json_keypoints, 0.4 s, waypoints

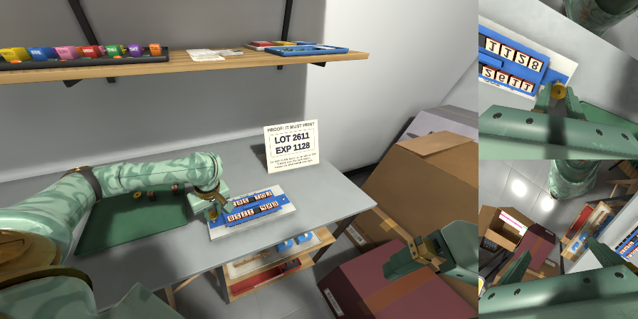R 328 -199 1057, -1 0 -100, 0 100 0, 110. L 375 239 870, 0 0 -100, -84 54 1, 27. Base. Head 26 40. Camera 158 37 1344, 69 33 -64, 43 -90 0
{"right": {"points": [329.1, -199.0, 1177.2, 328.4, -264.2, 1057.4, 328.3, -134.2, 1057.1]}, "left": {"points": [375.6, 238.1, 989.8, 355.4, 251.3, 869.9, 395.0, 225.9, 869.6]}, "base": [0.0, 0.0, 0.000], "head": [0.449, 0.700]}

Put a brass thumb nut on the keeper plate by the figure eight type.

{"right": {"points": [329.1, -198.9, 1177.3, 328.4, -264.1, 1057.4, 328.3, -134.1, 1057.1]}, "left": {"points": [376.1, 238.0, 970.4, 367.3, 243.8, 850.4, 384.4, 232.9, 850.3]}, "head": [0.448, 0.700]}
